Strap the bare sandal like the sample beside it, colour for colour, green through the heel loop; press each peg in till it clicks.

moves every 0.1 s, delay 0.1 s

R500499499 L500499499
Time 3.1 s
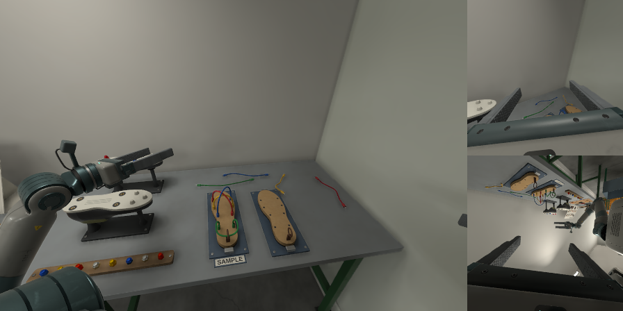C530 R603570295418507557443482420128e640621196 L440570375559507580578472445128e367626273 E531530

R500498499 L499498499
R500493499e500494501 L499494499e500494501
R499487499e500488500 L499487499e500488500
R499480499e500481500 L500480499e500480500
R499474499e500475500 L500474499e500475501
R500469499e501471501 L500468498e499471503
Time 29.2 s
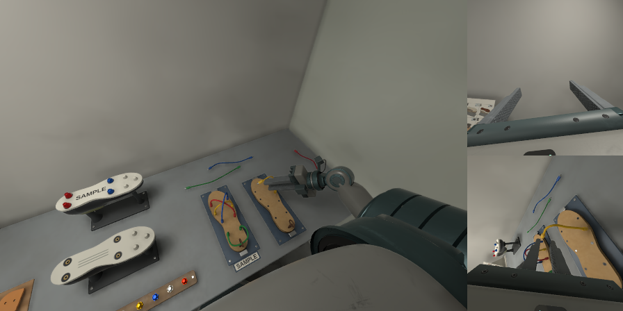C549 R533658348426561530554579472025e618635253 L341562260464507593589472537128e388619143 E473549

R495502504
hold
hold
R501500501
hold
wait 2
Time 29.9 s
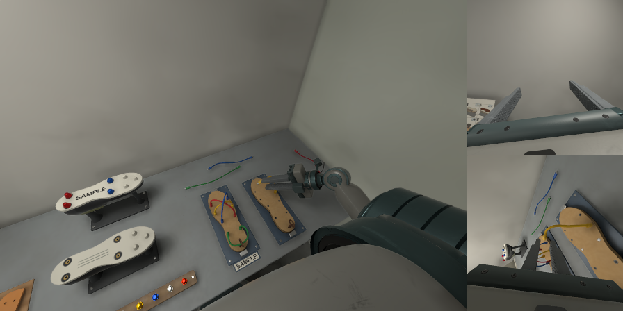C549 R532659350425559530549580466025e617636253 L341562260464507593589472537128e388619143 E473549

R497502505500501499500
R494505510500501498500
R492507513
R493508512
R495506508
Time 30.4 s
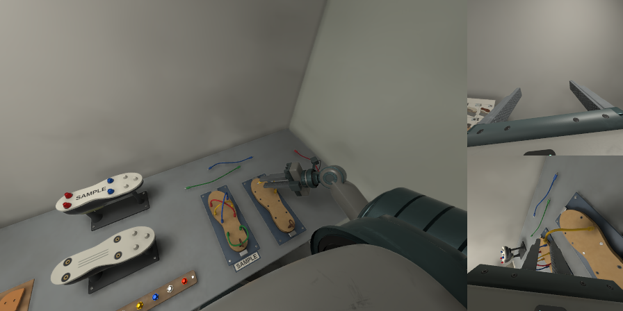C549 R530661353426560531550580466025e615638256 L341562260464507593589472537128e388619143 E473549

hold
hold
R501499499500500500497
R501500500
R500500500500500500494
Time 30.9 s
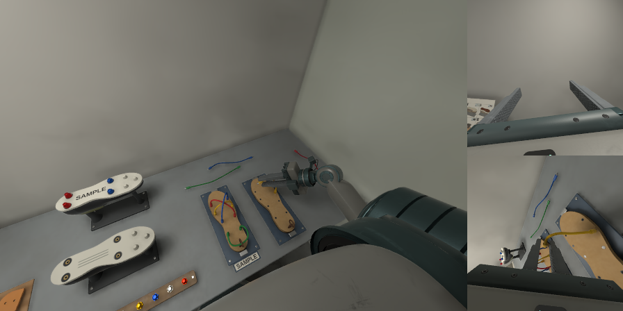C549 R529662354426560531550579466022e614639258 L341562260464507593589472537128e388619143 E473549

hold
hold
hold
R501499500500500500483
hold
hold
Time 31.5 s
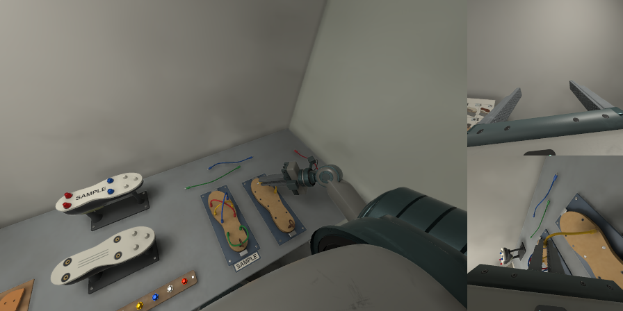C549 R529662354426560531550579466009e614639258 L341562260464507593589472537128e388619143 E473549

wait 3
R503499497
R505499495501500500500
R505502494503499497500
R504506494506497492500
R503511493512493484500
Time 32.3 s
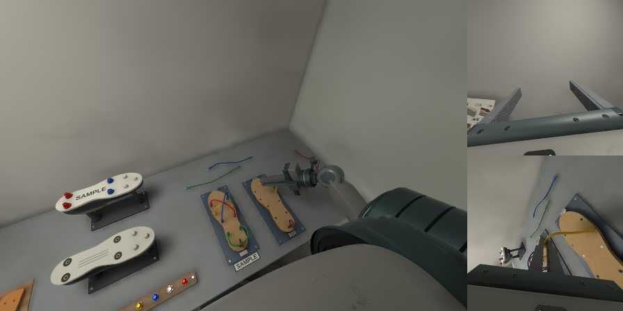C549 R530662353427561532552579467009e615638257 L341562260464507593589472537128e388619143 E473549

R502515493517490476500
R501519492522487469500e500500501
R501522491525485465500e495504499
R501523492526484464500
R501523492526484464500
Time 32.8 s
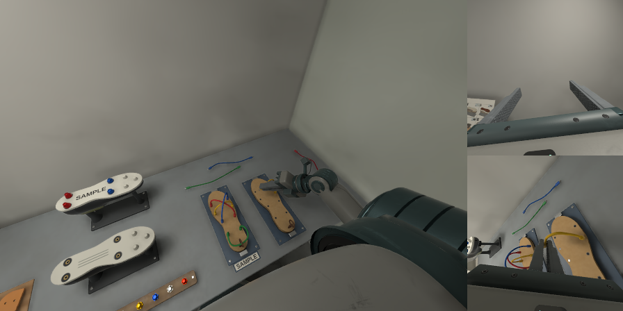C549 R530669350445574538578562494009e615637257 L341562260464507593589472537128e388619143 E473549

R501521494524485465500
R501519495523486467500
R501516497518489472500
R501514497514492478500
R501511498509495486500
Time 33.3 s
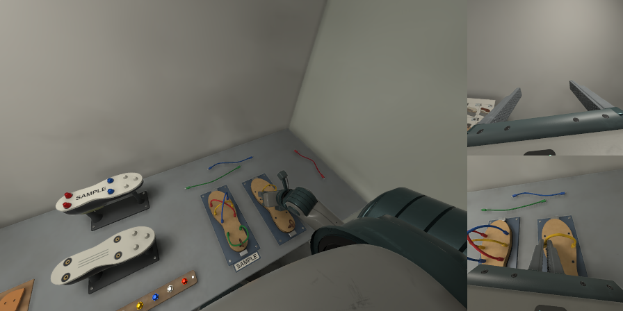C549 R530678348473578556595514526009e610641254 L341562260464507593589472537128e388619143 E473549

R502508499
R502505500
hold
hold
R501500500500500500500
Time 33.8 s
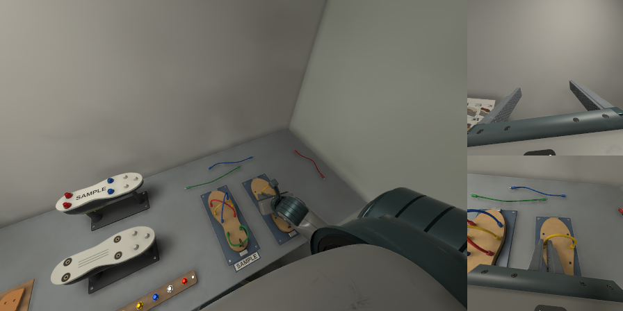C549 R530681347480577561595500531009e607643252 L341562260464507593589472537128e388619143 E473549

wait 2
R501501500
R501503500
R501506500
R500508500
R501509500
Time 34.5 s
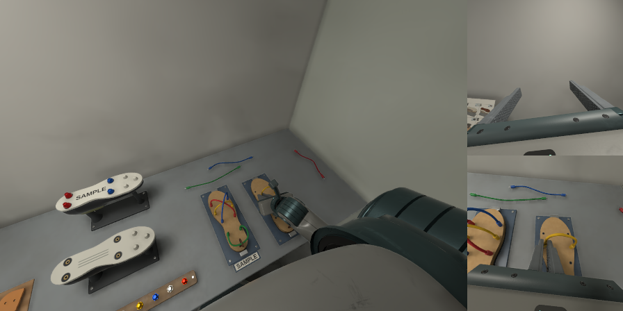C549 R530683347480577561595500531009e607643251 L341562260464507593589472537128e388619143 E473549

R501510499
R502513498
R503517497
R503518497
R503519497
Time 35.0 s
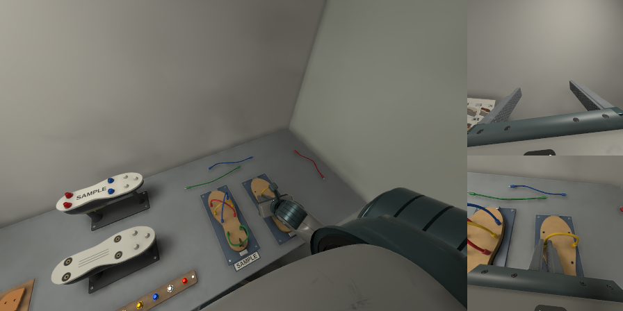C549 R531685348479575563595500531009e607643250 L341562260464507593589471537128e388619144 E473549

R503517497
R503515497
R502509498
R501503499
R501502499
hold
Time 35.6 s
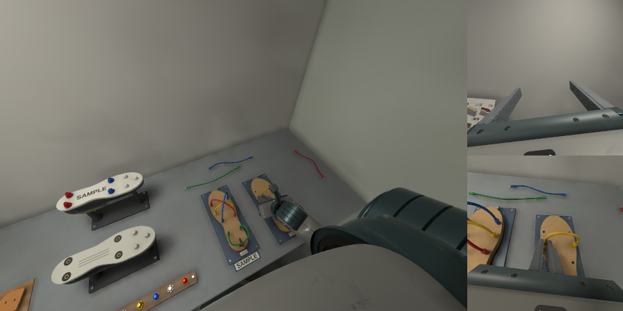C549 R531686348479575563595500531009e607643249 L341562260464507593589471537128e388619144 E473549

R501501499
hold
hold
hold
R501501499499500500512
hold
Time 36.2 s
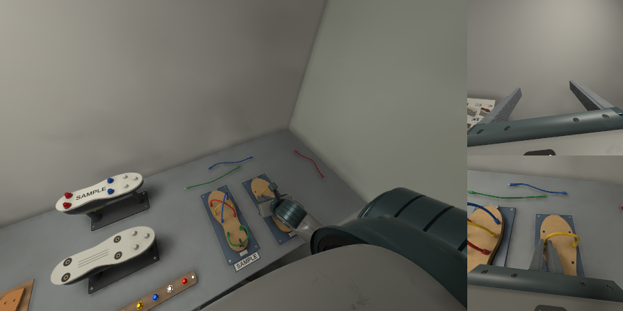C549 R531686347480576561595500531009e607643249 L341562260464507593589472537128e388619143 E473549

hold
R501500500
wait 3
R502496496
R503491492
R505486488
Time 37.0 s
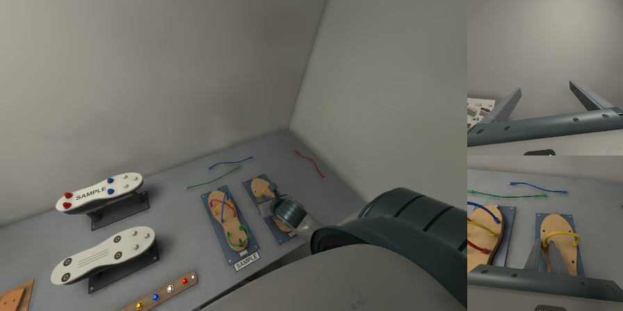C549 R531686347480577561595500531021e607643250 L341562260464507593589472537128e388619143 E473549

R508483486500500500504
R514479489500501501500
R521475495499504504500
R531472505496512511500
R538472515493521520500
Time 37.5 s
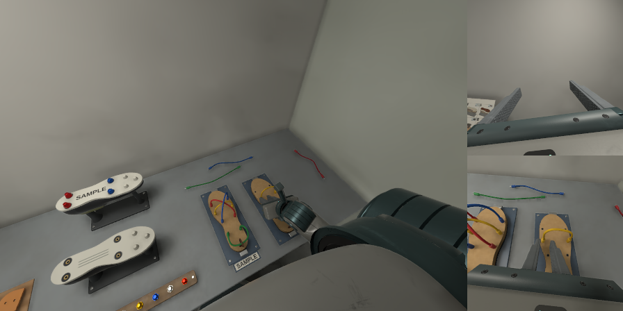C549 R536677343479577561596503529025e613638246 L341562260464507593589472537128e388619144 E473549

R543474524490528526500
R544477531489532529500e508494499
R544482537489533530500
R544486541489533530500
R543490545489533531500
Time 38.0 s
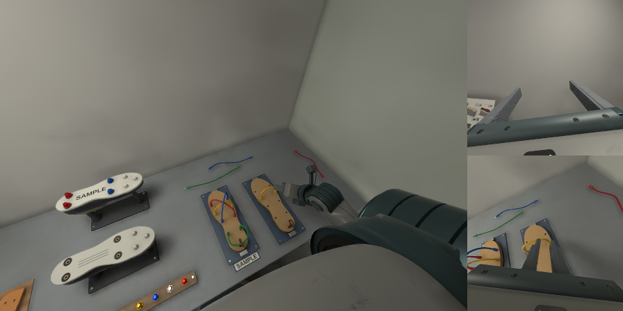C549 R551668352475577559593536492025e616635246 L341562260464507593589472537128e388619144 E473549

R543493548489532531500
R541496550489532531500
R540499551489532530500
R538502552488532530500
R536505553488531531500
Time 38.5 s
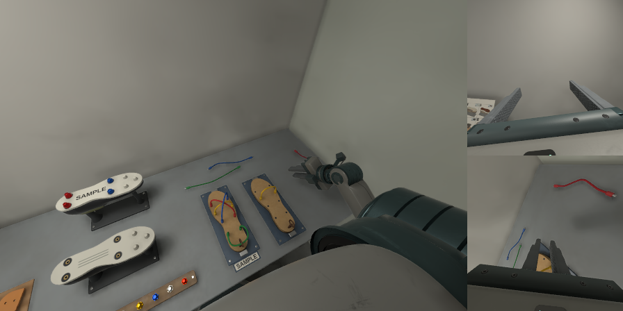C549 R570666374468574560549567444025e610641256 L341562260464507593589472537128e388619143 E473549

R534508553488531531500
R532511553488530532500
R529513552488530532500
R527515551488530533500
R524517548487530533500
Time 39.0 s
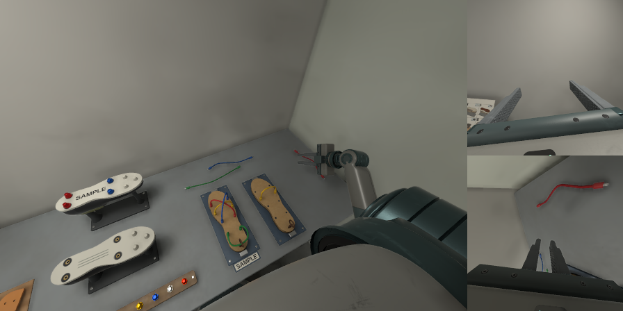C549 R583669394462569562494565424025e602646271 L341562260464507593589472537128e388619143 E473549

R521519546487530534500
R518520543486529535500
R516521540486528535500
R513523538487526533500
R510524536488523529500
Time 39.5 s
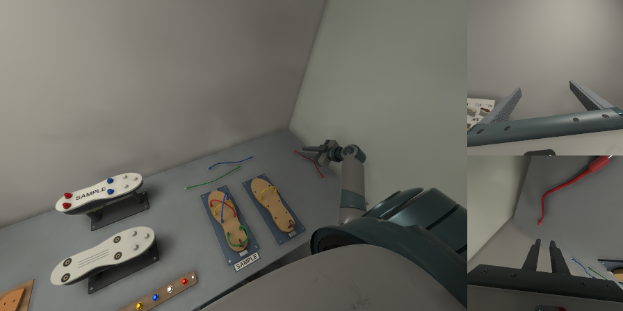C549 R591677413456560566436531429025e591647290 L341562260464507593589472537128e388619143 E473549

R507523529492516521500
R504519522495510512500
R502514513
R500509507499502501500
hold
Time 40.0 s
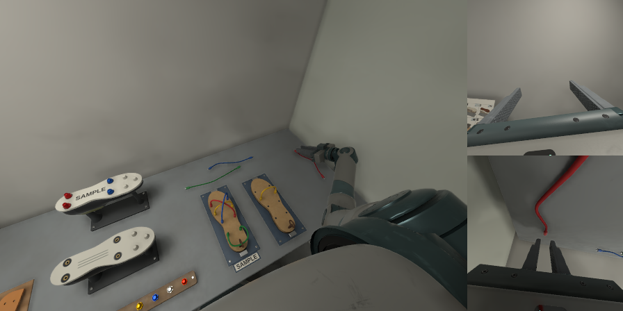C549 R594686425454555570417501444025e586644303 L341562260464507593589472537128e388619143 E473549

hold
hold
R499506502
R497513504
R496516506
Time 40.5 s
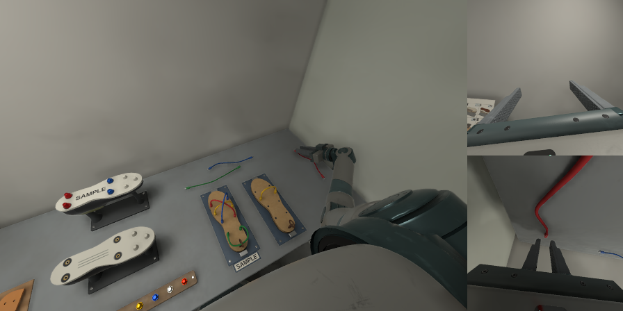C549 R594688426454555570417501444025e586644304 L341562260464507593589472537128e388619143 E473549

R496514505
R498508504
R499504501
hold
R501500499500500500497
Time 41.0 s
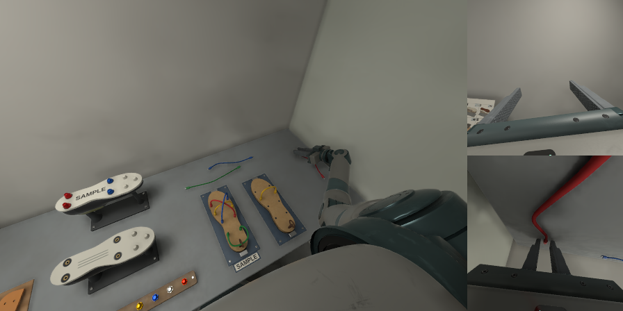C549 R593693428454555570417501444025e585643306 L341562260464507593589472537128e388619143 E473549

hold
R501500499500500500495
hold
R500500499500500500483
hold
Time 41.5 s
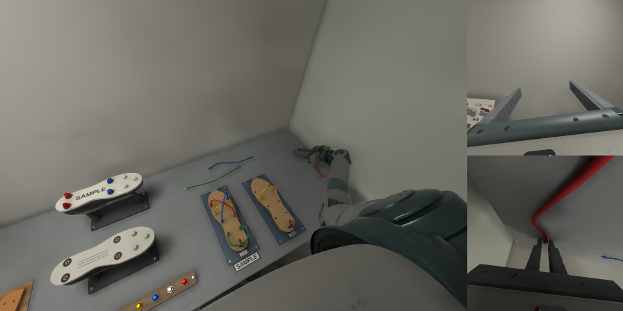C549 R593693428454555570417501444010e585643307 L341562260464507593589472537128e388619143 E473549

hold
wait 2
R498497498
R495494496
R489489492
R482486486502499498500
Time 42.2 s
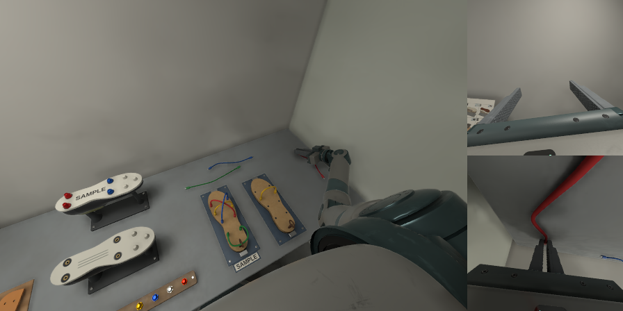C549 R591692427454555570417501444009e584644305 L341562260464507593589472537128e388619143 E473549

R469482476508496492500
R458480466514492484500
R450479458518488476500
R448479455520486470500
R449480453518484466500
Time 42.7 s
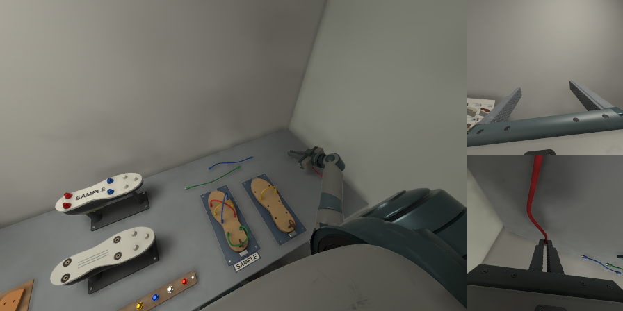C549 R575685414460554574427531438009e574654284 L341562260464507593589472537128e388619143 E473549

R450483453516484464500
R451485452512484462500
R452487452509483461500
R455488452506483460500
R458489452503482460500
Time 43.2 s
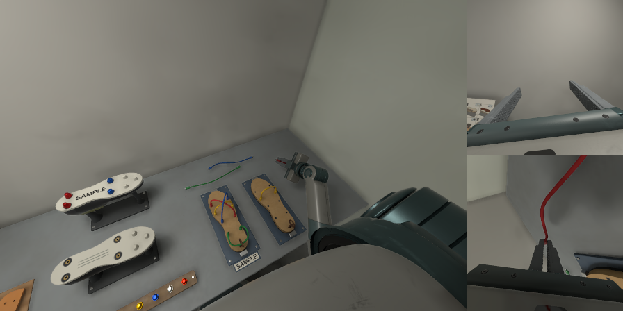C549 R554679394474560576472570435009e567658261 L341562260464507593589472537128e388619143 E473549

R461491454500481459500
R464493455498481459500
R467495458495480458500
R470497459492480459500e499500503
R473498462489479459500
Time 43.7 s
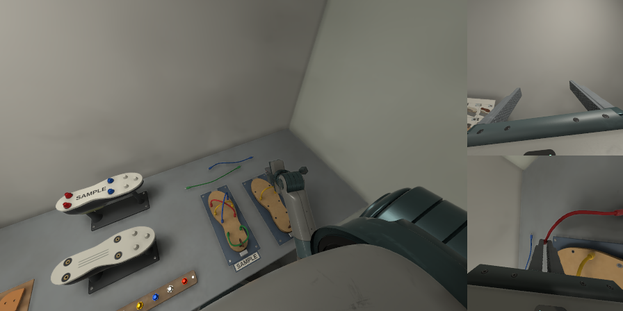C549 R539676376494572569534566433009e563659254 L341562260464507593589472537128e388619143 E473549

R477500465487478459500
R480501468485478460500
R482503470483478461500
R482506470482481466500
R484509471483483471500e483501523
